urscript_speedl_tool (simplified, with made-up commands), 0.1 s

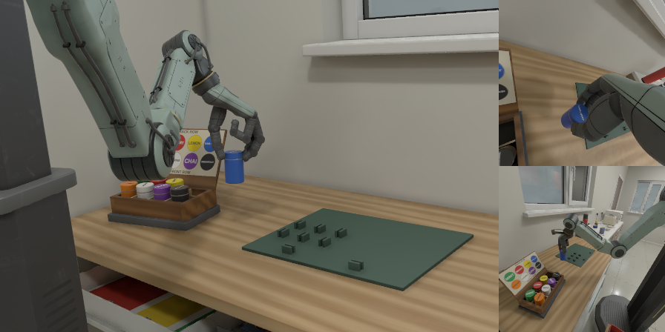R -61 294 1369, -12 99 -3, 97 12 20, 37, tips 20 28 148, 31 85 150, 8 83 149, -14 52 67. Base. Camera 1274, -2 23 97, 100 8 0

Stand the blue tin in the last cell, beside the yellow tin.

speedl(in_tool([0.192, -0.147, 0.017, 0.00, 0.00, 0.00]), a=5)
rq_move(206)
set_thumb([0.000, 0.000, 0.000])
set_index([0.000, 0.000, 0.000])
set_middle([0.000, 0.000, 0.000])
set_ring([0.000, 0.000, 0.000])
set_base([0.000, 0.000, 0.00])
